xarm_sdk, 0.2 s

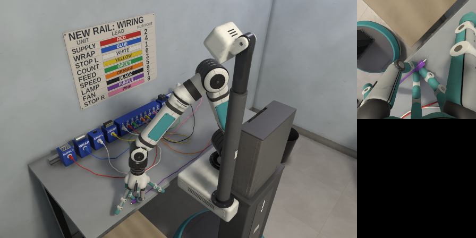R 251 381 16, 0 15 -99, 99 -14 -3, 11, tips 0 -14 147, 111 -36 131, 8 11 148, -7 10 146, -113 -37 129. Base. Camera -408 812 969, 57 -60 -57, -72 -69 1
arm.set_servo_cartesian([250.5, 381.4, 16.0, -178.5, -8.6, 81.6])
arm.set_gripper_position(58)
arm.move_thumb(0.0, -13.6, 147.2)
arm.move_index(111.0, -36.0, 130.9)
arm.move_middle(8.0, 11.0, 147.6)
arm.move_ring(-7.5, 10.5, 146.4)
arm.move_little(-113.1, -37.0, 128.9)
base.move(0.0, 0.0, 0.0)

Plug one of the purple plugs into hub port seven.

arm.set_servo_cartesian([249.9, 381.8, 15.2, -178.4, -8.6, 81.6])
arm.set_gripper_position(0)
arm.move_thumb(0.0, -5.5, 143.1)
arm.move_index(109.5, -35.5, 131.4)
arm.move_middle(4.5, 6.0, 143.6)
arm.move_ring(-4.4, 5.9, 143.4)
arm.move_little(-109.6, -35.5, 131.9)
base.move(-0.2, 0.0, 0.0)
